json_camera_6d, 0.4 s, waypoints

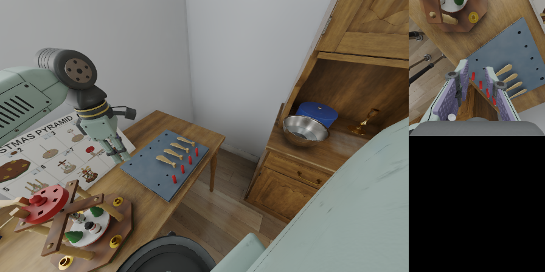R -260 52 428, 2 74 67, -38 -62 69, 28. Base. Head -35 43. Camera 598, 0 -73 -68
{"arm": {"position": [-0.260, 0.052, 0.428], "rotation": [-0.925, 0.265, -0.272, -0.379, -0.617, 0.690], "gripper": 0.028}, "base": [0.000, 0.000, 0.000], "head": [-0.605, 0.750]}

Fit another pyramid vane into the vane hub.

{"arm": {"position": [-0.205, 0.062, 0.537], "rotation": [-0.999, -0.019, 0.045, 0.046, -0.675, 0.736], "gripper": 0.028}, "base": [0.000, 0.000, 0.000], "head": [-0.605, 0.751]}
